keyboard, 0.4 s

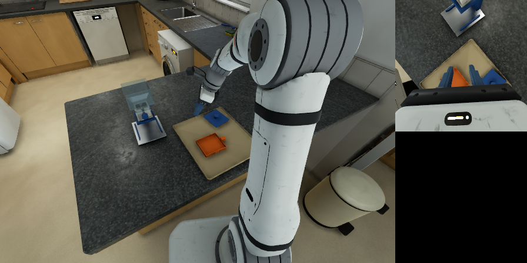R -3 473 550, -39 92 4, 10 0 100, 38. Camera 1568, 0 74 67, 100 0 0

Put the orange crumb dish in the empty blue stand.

> d53 f33 s4 q16
